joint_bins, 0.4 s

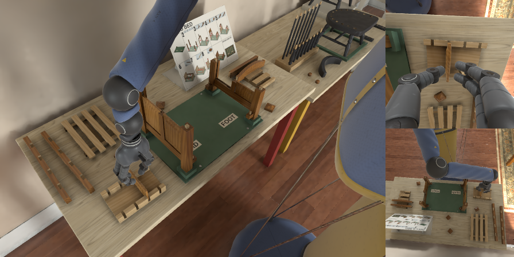R joints 80 2 -117 85 -57 -9 108, 681 174 876, 4 7 -100, 42 90 8, 21, tips 0 -22 176, 15 21 178, -15 21 178. Torso joints 945. Base. Camera 317 528 1694, 26 -59 -77, -91 -42 2

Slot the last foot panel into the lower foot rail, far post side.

125 127 127 125 130 127 126 35 128 128 128 128 128 128 128 128 128 128 128 128 128
